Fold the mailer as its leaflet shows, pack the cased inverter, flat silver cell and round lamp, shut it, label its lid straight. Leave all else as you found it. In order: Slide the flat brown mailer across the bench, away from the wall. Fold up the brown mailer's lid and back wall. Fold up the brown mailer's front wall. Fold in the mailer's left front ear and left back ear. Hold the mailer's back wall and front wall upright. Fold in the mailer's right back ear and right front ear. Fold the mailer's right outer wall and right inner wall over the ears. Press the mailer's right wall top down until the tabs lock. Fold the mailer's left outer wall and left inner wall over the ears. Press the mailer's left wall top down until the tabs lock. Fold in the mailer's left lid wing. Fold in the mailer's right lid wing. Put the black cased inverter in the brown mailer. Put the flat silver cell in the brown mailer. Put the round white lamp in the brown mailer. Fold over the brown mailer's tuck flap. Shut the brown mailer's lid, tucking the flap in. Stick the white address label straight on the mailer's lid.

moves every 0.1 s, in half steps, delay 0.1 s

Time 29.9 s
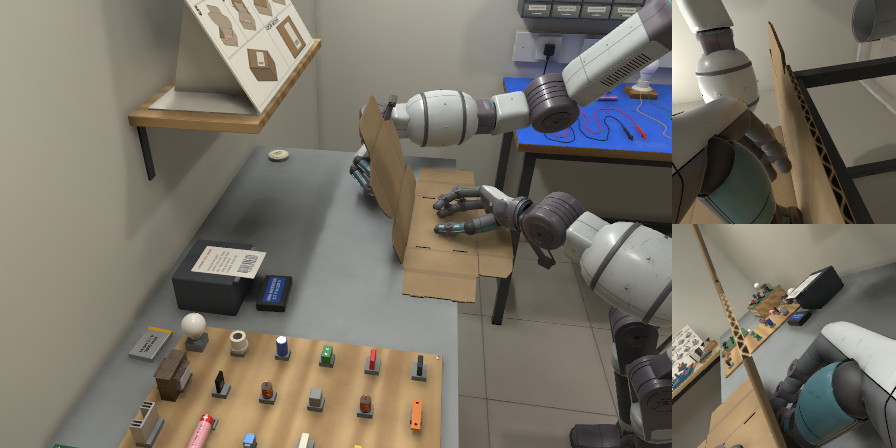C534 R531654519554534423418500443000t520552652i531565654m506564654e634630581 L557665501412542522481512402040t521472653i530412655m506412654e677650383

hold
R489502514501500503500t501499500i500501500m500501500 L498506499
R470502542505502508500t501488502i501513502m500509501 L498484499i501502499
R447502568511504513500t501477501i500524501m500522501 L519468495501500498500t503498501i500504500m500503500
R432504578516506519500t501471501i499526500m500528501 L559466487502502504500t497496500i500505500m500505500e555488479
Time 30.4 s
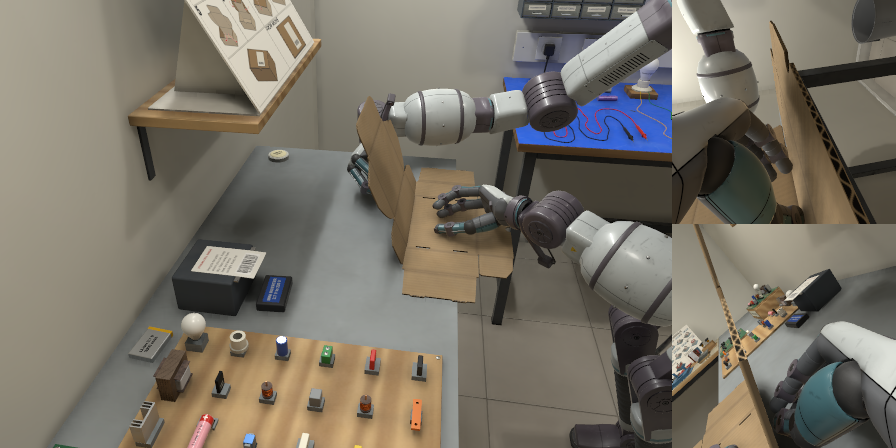C534 R528655522553536423418499443000t520549652i531567655m506566654e632629581 L557663501412543522482512402039t526472653i530413655m506412654e676650383

R426506576519506526500t500479500i499519499m500520500 L593476477504504509500t492496500m500505500e584476458
R429508571521506531500i499510499m500511499 L606484471504504516500t495495500i500505500m500505500
R443508563519504530500 L608492469505506519500t498496500i500505500m500505500
R467508555515502530500t501500500i500500499 L605500470505508522500t499495500i500505500m500505500
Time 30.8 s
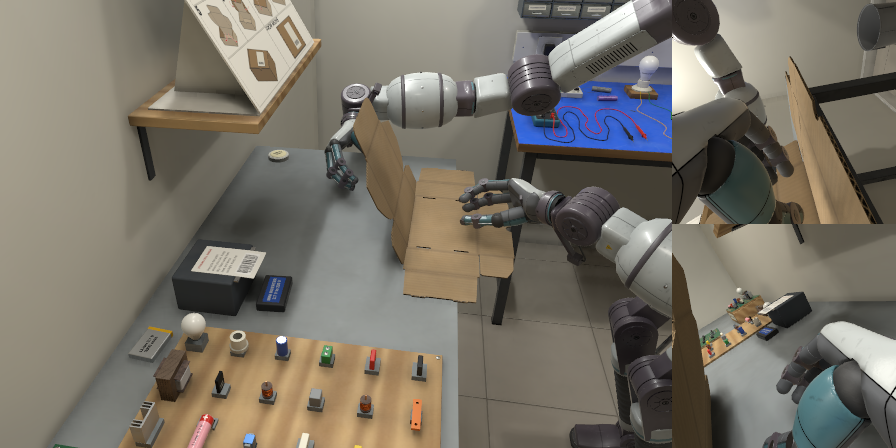C534 R513656538542553426416491446051t521522653i530594655m506593655e621618583 L573658497410537525479513403030t522468653i530418655m506417654e691646376

R490502548512500531500 L600510470503508523500t500495500i500505500m500505500
R512500545509500531500 L595526467499506521500t500495500i500505500m500505500
R535494547507498535500 L582538468496504518500t500495500i500505500m500505500
R559492550505494543500e585538549 L564546471495502516500t500495500i500505500m500505500
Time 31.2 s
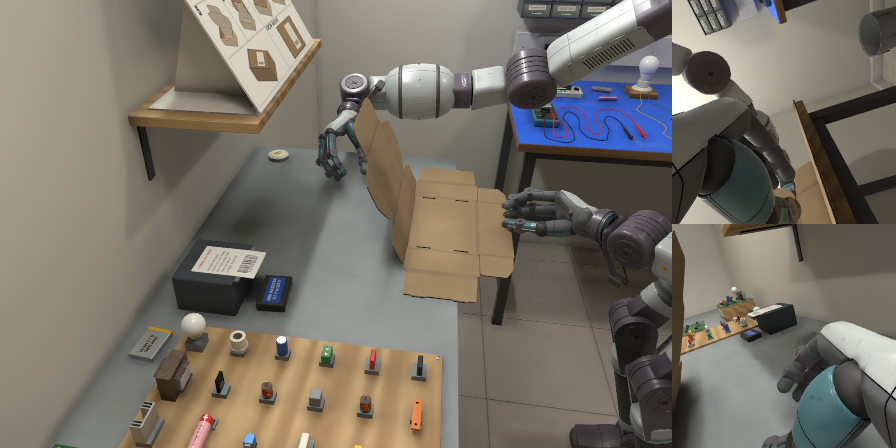C534 R509657549528567431419478445052t521522653i530594654m506594654e623617587 L593659491407523530472510405018t521462654i530425655m506423655e703634360

R579490550502490546500e603542551 L541546478494500513500t500495500i500505500m500505500
R594486550500488547500e612542547 L520538486497498510500t500495500i500506500m500505500
R603486542500488547500 L502530492498494508500t500495500i500506500m500505500
R607486532501486545500 L490526497498492508500t500494500i500505500m500505500
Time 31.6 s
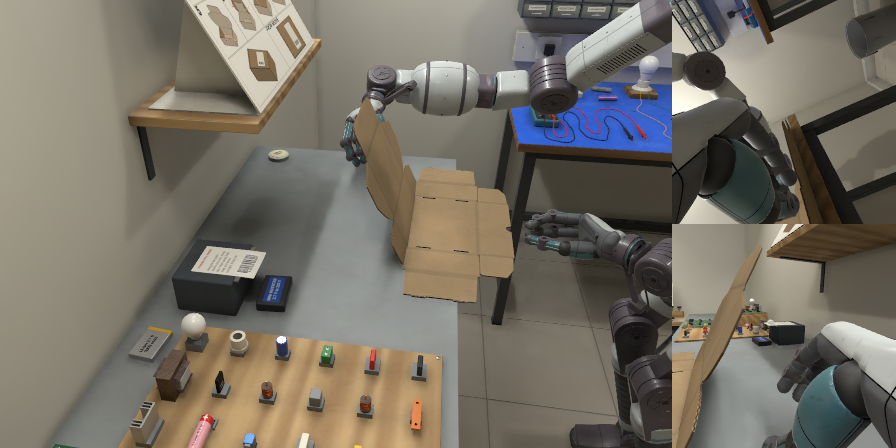C534 R523654559509575434433456440052t521522653i530594654m506594654e643625597 L603667487406515530471505404006t522456654i530431655m506429655e709629355

R608486519505484543500 L478536498497490510500t500494500m500505500
R603484504511484540500 L461552499497488512500t500498499m500501499
R592488483516484535500 L460554501498488511500t501489496i499508497m500504498
R574490463520484529500 L476532502t502481493i499513495m500506497
